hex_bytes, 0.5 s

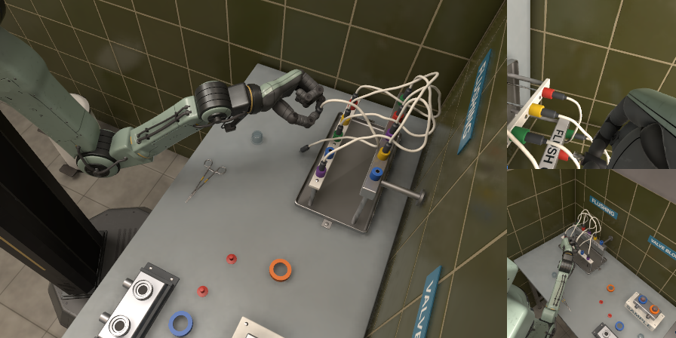R 162 676 603, 87 37 -32, 41 -17 90, 0, tips 23 42 128, 25 68 130, 8 54 75, -14 52 67. Base. Camera 1770, 0 83 55, 100 0 0

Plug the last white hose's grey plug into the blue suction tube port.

9C16EDB258BE5AE77DFFF800800800800800800800800800800800800800800800
